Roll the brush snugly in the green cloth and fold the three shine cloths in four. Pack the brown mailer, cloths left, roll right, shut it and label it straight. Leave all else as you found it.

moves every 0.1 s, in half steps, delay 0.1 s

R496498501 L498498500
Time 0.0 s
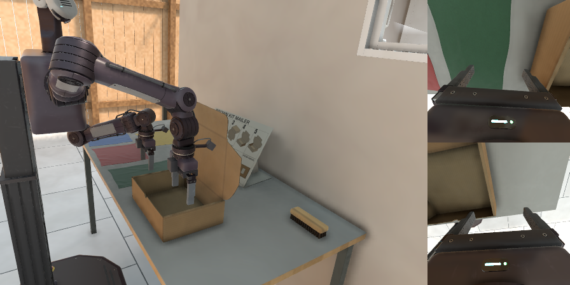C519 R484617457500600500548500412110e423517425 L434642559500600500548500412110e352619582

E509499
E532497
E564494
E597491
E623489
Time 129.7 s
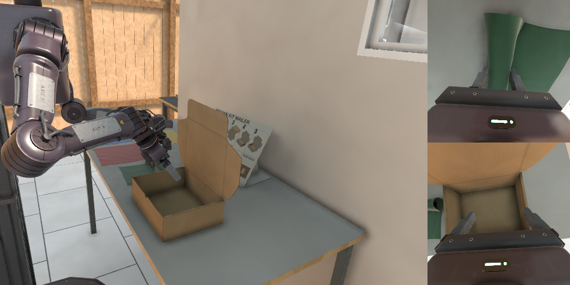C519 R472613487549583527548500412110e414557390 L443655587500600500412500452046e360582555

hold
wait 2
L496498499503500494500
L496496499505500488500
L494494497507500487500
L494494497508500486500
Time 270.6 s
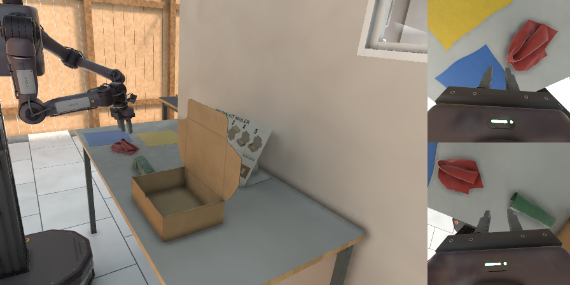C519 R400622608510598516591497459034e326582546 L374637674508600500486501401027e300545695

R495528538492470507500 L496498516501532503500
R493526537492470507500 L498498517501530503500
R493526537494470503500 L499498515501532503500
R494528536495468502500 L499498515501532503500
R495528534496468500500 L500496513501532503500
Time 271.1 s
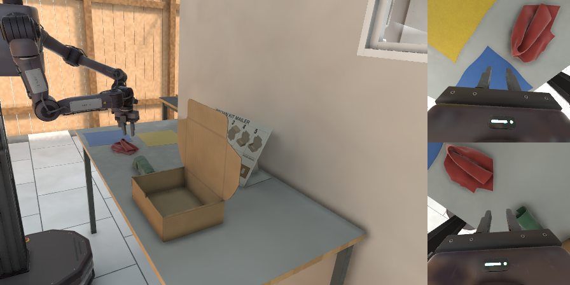C519 R399631620502600509599499488033e336580553 L373637679505600498457500410032e302542696

R496526532498468499500 L500498513502532501500
R495526529498468499500 L500498513502532501500e515484501
R495526529496470498500 L500498516502530501500
R495526529496470498500 L502498513502530501500
R496524528498470499500 L502498513502530501500
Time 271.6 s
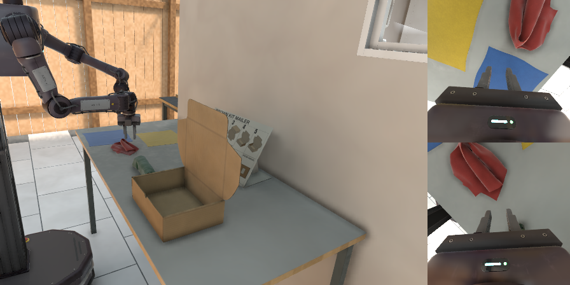C519 R398638629500600506598499518033e346577556 L374637683503600498432500427032e304539696

R496522525498472499500 L502498513502528501500
R497522523498472499500 L501498512502528501500
R497522521498472499500 L501496510502526501500
R496520520498474499500 L501498510502526501500
R495520518498476499500 L502498508502524501500
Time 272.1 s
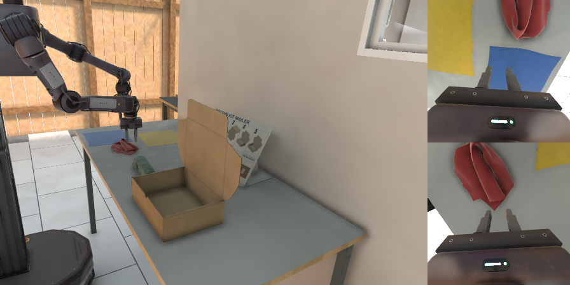C519 R397645636500600503590499544033e353573561 L375637687501600499415500448032e307537696

R496518516498478499500 L502496508502522501500
R497516514498480499500 L503498506502522501500
R496516512498480499500 L503498506502522501500
R496514512498480499500 L503498506502520501500
R497512510498482499500 L502496505500516500500
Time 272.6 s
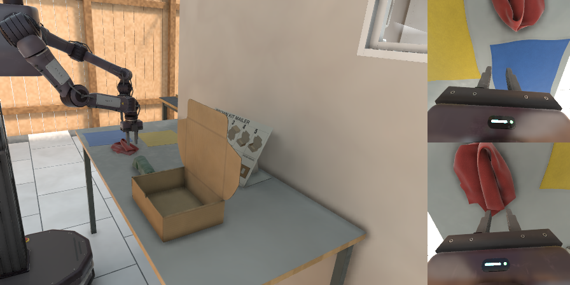C519 R397651641500600500579500562033e358568567 L376637690500600500405500468032e309535695

R497506505500490500500 L499498502500510500500
R498500499
hold
hold
hold
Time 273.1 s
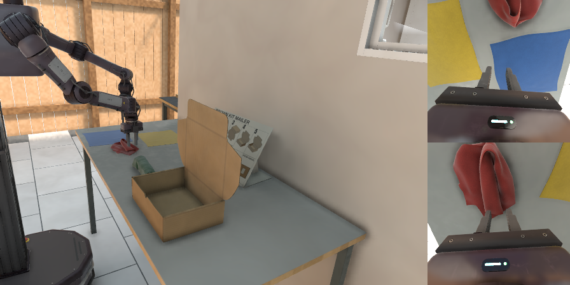C519 R396652643500600500575500567033e359567568 L376637691500600500404500474032e309535695

hold
R498498495
R498496495
hold
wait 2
Re513488509
